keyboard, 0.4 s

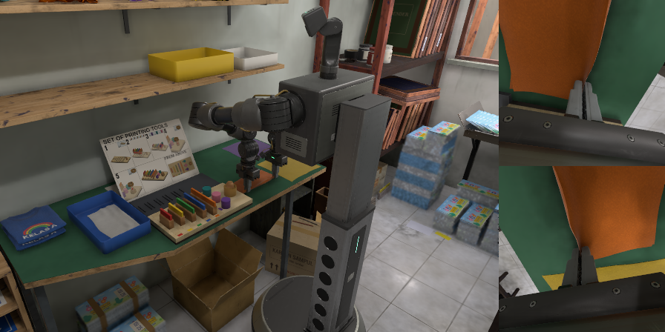R 149 876 1617, 0 100 0, -71 0 71, 3. L 8 877 1475, -1 100 0, 71 0 -70, 3. Base. Camera 895, 1 46 89, 100 -2 0

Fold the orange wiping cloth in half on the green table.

R> d5 s4 i1 z23 L> d5 s4 z23
